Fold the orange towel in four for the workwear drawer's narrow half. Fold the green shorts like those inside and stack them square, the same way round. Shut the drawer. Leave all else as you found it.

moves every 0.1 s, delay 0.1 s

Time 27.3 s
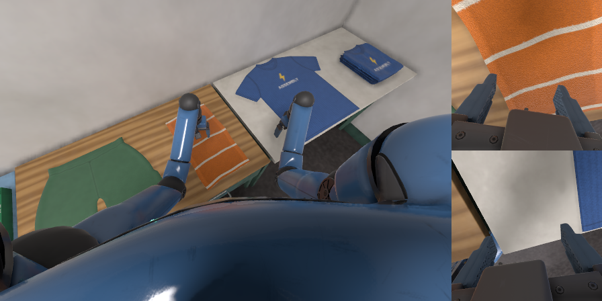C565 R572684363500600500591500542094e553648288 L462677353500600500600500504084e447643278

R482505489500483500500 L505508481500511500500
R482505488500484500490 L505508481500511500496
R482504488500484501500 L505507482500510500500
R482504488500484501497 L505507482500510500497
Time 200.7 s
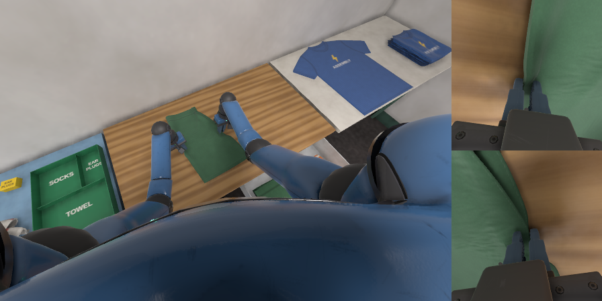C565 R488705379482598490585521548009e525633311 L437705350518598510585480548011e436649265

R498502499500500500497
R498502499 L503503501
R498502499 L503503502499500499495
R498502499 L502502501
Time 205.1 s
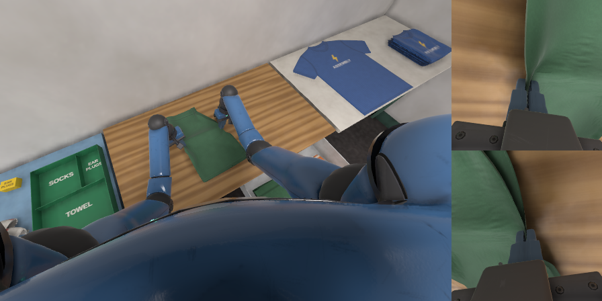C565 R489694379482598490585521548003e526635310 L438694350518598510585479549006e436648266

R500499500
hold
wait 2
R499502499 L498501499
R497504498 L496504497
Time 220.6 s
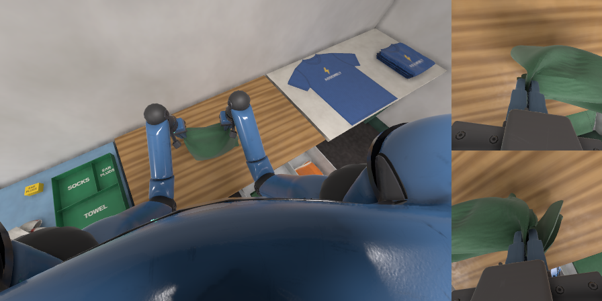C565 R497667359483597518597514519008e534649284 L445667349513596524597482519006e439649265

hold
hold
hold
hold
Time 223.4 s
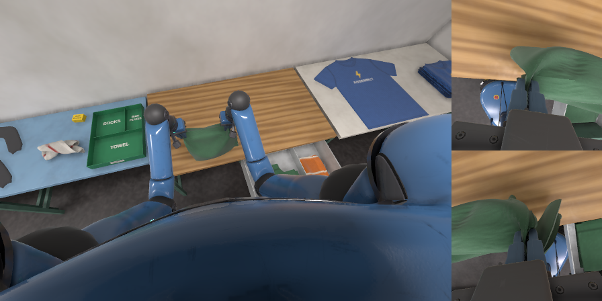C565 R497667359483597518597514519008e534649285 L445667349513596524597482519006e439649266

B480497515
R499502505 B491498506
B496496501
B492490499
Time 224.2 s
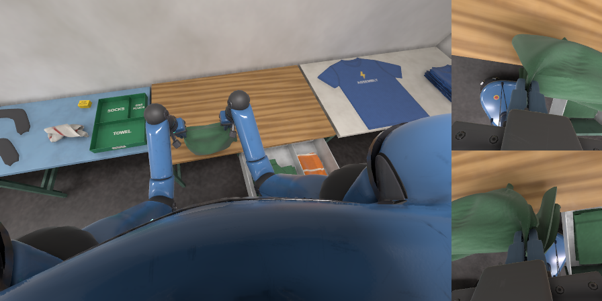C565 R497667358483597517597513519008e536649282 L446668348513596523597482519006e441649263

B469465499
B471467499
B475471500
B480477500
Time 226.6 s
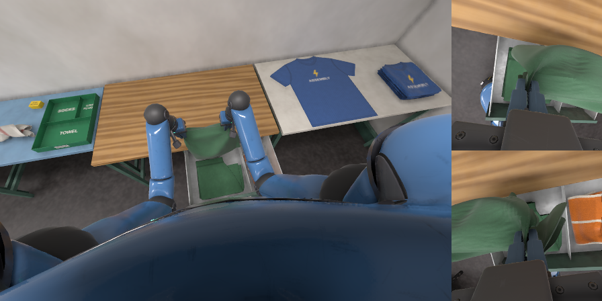C565 R496667359482597518597514519008e532649284 L445667348512596524597483519006e437649264

hold
hold
hold
hold
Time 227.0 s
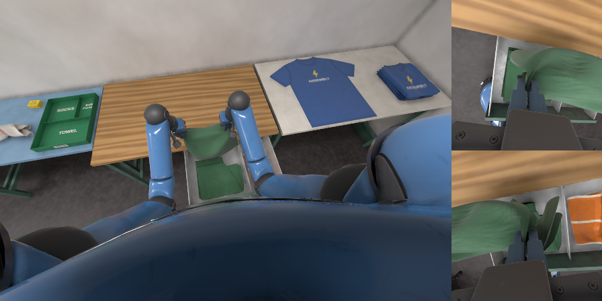C565 R497667359483597518597514519008e535649284 L445667349513596524597482519006e440649265

R502500500 B500500500
hold
hold
hold
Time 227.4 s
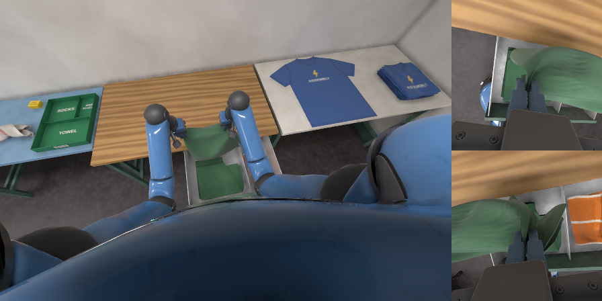C565 R496667359483597518597514519008e533649284 L445667349513596524597483519006e438649265

hold
hold
R502499500
hold
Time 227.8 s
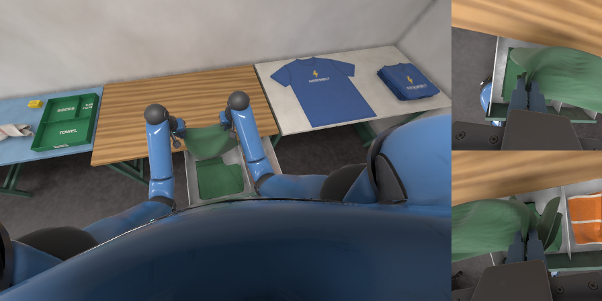C565 R496667359483597518597514519008e534649284 L445667349513596524597482519006e439649265

hold
hold
hold
hold
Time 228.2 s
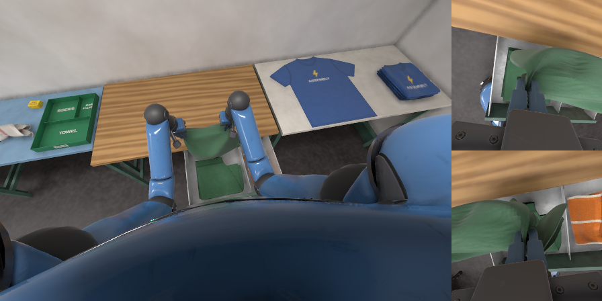C565 R496667359483597518597514519008e534649284 L445667349513596524597483519006e439649265

hold
hold
hold
hold
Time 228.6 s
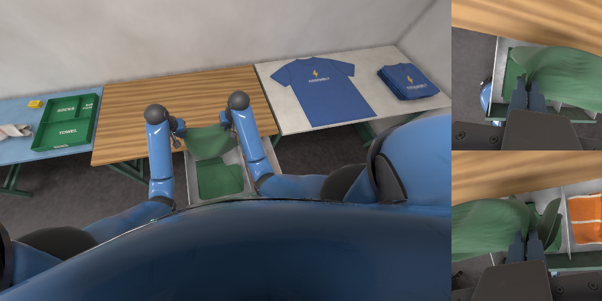C565 R496667359483597518597514519008e534649284 L445667349513596524597482519006e439649265

hold
hold
hold
hold
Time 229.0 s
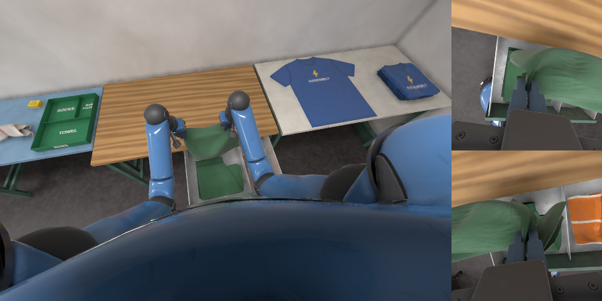C565 R496667359483597518597514519008e534649284 L445667349513596524597482519006e439649265

hold
hold
hold
hold
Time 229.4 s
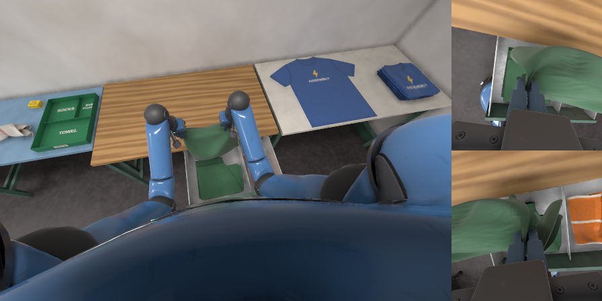C565 R496667359483597518597514519008e534649284 L445667349513596524597482519006e439649265

hold
hold
hold
hold
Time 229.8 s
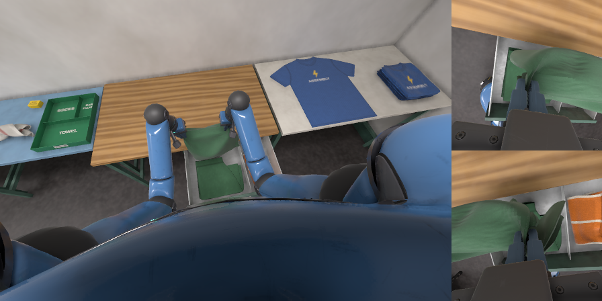C565 R496667359483597518597514519008e534649284 L445667349513596524597482519006e439649265

hold
hold
hold
hold
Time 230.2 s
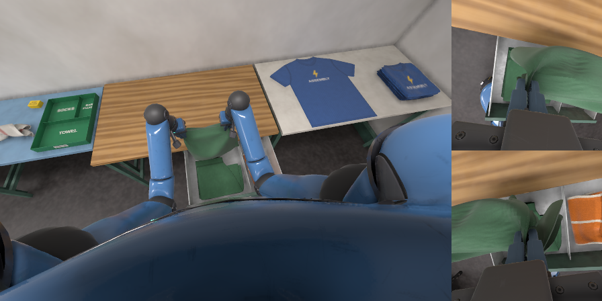C565 R496667359483597518597514519008e534649284 L445667349513596524597482519006e439649265

hold
hold
hold
hold
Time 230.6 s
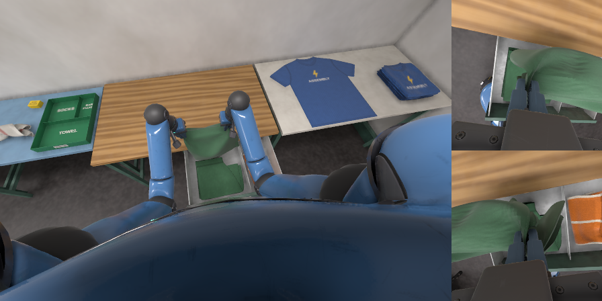C565 R496667359483597518597514519008e534649284 L445667349513596524597482519006e439649265

hold
hold
hold
hold
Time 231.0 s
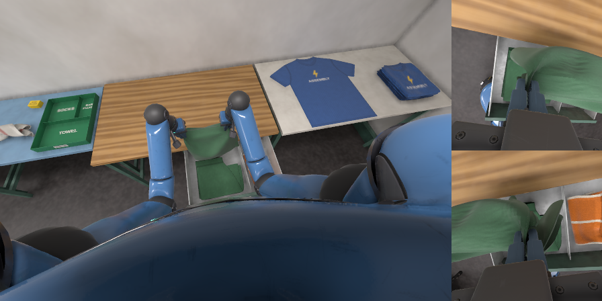C565 R496667359483597518597514519008e534649284 L445667349513596524597482519006e439649265

hold
hold
hold
hold
hold
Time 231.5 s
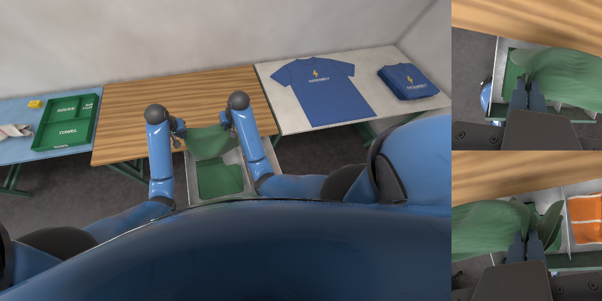C565 R496667359483597518597514519008e534649284 L445667349513596524597482519006e439649265

hold
hold
hold
hold
hold
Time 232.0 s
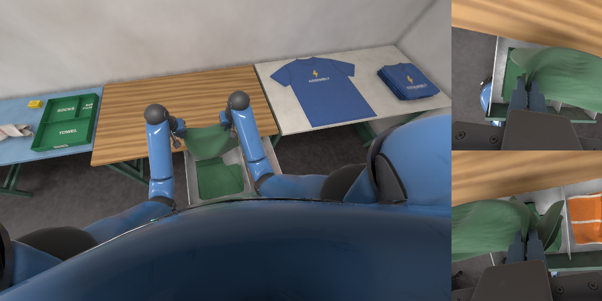C565 R496667359483597518597514519008e534649284 L445667349513596524597482519006e439649265

hold
R500504500 L500504500
R501510500 L500509501
R501516501 L499515501
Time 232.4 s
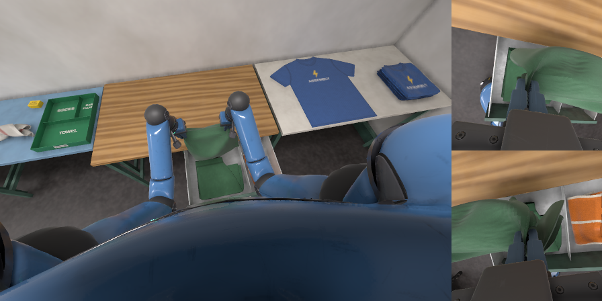C565 R496668359483597518597514519008e534649284 L445668349513596524597482519006e439649264

R500519501 L499519501
R500524502 L499524502
R500527502 L499528502
R500528503 L499529502
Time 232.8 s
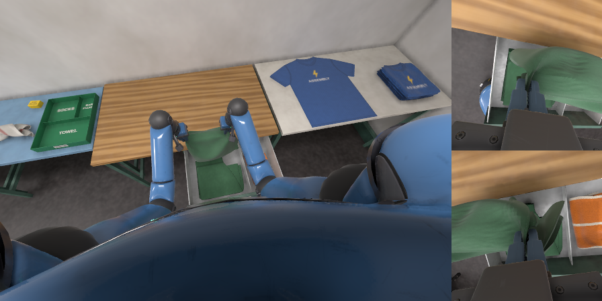C565 R496678360483597517597514519008e535650281 L445678350513596523597483519006e439650262

R500528503 L499528503
R500526505 L499526504500500501500
R499525506 L498525505
R499524507 L498523507
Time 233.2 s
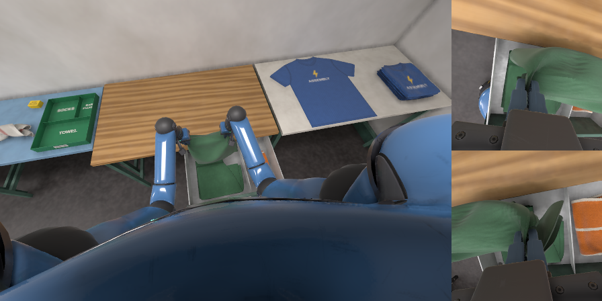C565 R496690362483597518597514519008e536650279 L445690352512597523597483519006e439651260

R499522508 L498522508501500501500
R499520508 L498521508
R499519507 L498520507500499501500
R499518506 L498518506
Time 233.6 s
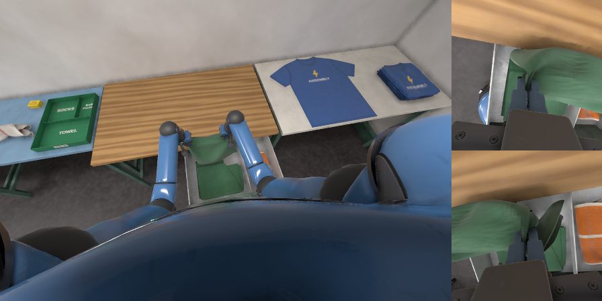C565 R495700365483597517597514519008e536650280 L444700355512597523597484519006e439650261

R499516505 L499516505500500501500
R500514504 L499514503
R500513502 L499513501
R500512499 L499512499
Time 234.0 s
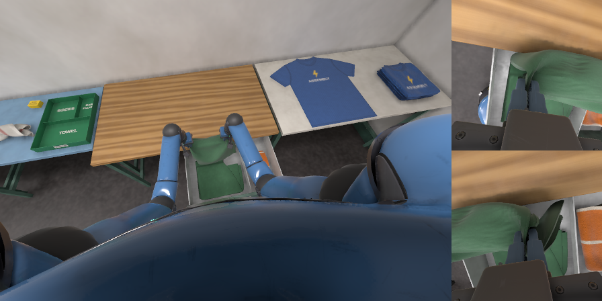C565 R495708367483597518597514519008e535650282 L444708357511597523597485519006e439649263

R501511496 L500511496
R502509494 L501510493500500501500
R502509491 L501509491
R502509489 L502509490500499501500
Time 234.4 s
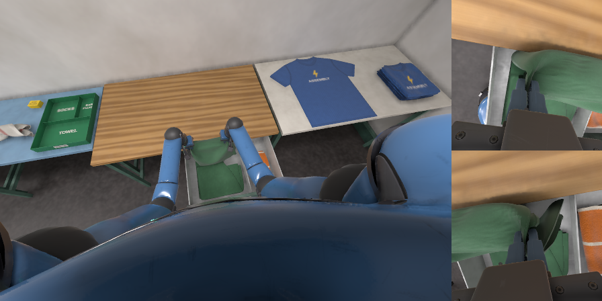C565 R495713365483597518597514519008e535650281 L444713355510597523597485518006e439650262

R502509488 L502509489
R503509488 L502509488500500501500
R503510488 L502510487
R503509488 L502510487
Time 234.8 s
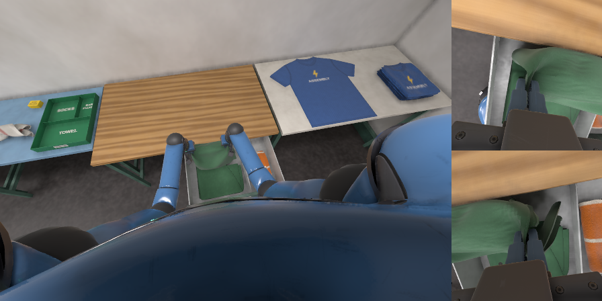C565 R496717360483597518597514519008e537651277 L445717350509597523597486519006e439651258

R503510486 L502510486
R503510486 L502509486
R504510485 L503510485
R504510485 L503511485
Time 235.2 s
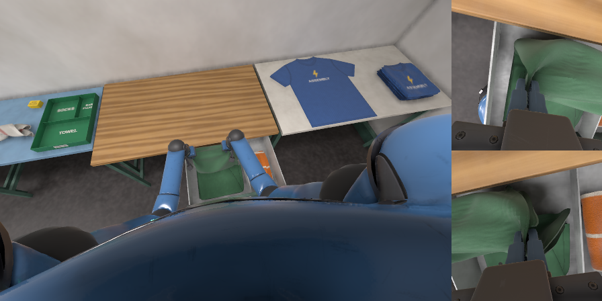C565 R497722354483597518597514519008e539652272 L446722344509597523597486519006e439652252

R503512484 L503512484500500501500
R503513484 L503513484
R504513484 L502514485
R503512486 L502512486500499501500
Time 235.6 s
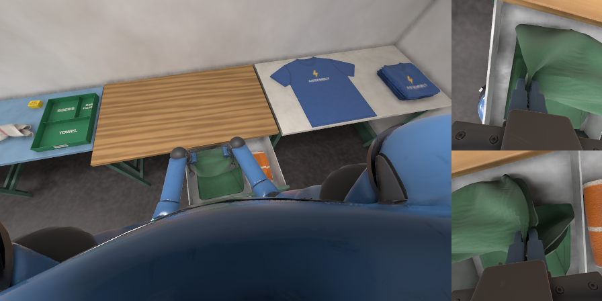C565 R499727348483597518597514519008e541653267 L447727338509597523597487519006e440653246

R503511488 L502510487
R503508490 L502508490500500501500
R502505493 L501506493
R501502496 L500503496
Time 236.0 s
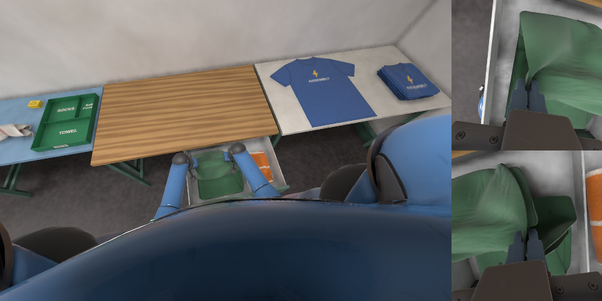C565 R500732343483597518597514519008e542653263 L448732333508597523597488519006e440653242

L500500499
L500499500
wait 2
R501500497 L500500496
R501502493 L500502492499500500500
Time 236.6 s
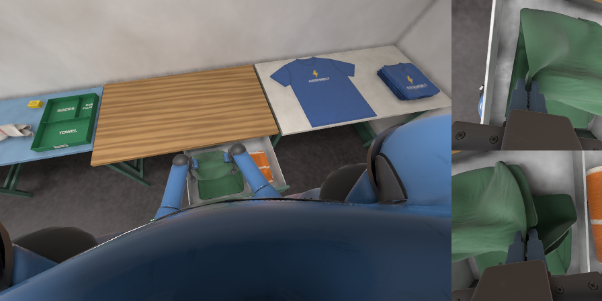C565 R500732342483597518597514519008e543653262 L448732332508597523597488519006e440653241

R502504488 L500504488499500501500
R502506485501499500500 L500506485
R503508481 L501508481501499501500
R503509480501500500500 L502509480
